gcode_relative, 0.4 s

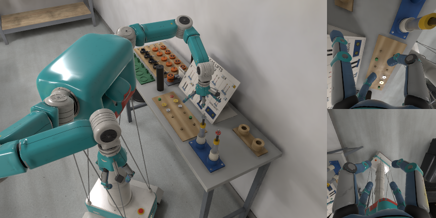R 308 -402 437, 0 0 -100, -100 8 0, 62, tips 0 -38 123, 38 0 123, 0 38 123, -38 0 123. L 449 280 201, 1 0 -100, 32 -95 0, 36, tips 0 24 112, 94 0 111, 0 -25 111, -96 0 109. Base. Camera 592 -782 1120, -24 70 -67, 95 31 -1

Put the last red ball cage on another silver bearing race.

T1 G91 G1 X0.0 Y0.0 Z0.0 A0.0 B0.0 C0.0 S62.2
T2 G91 G1 X-56.6 Y64.5 Z-40.6 A-0.1 B0.1 C-7.5 S35.7
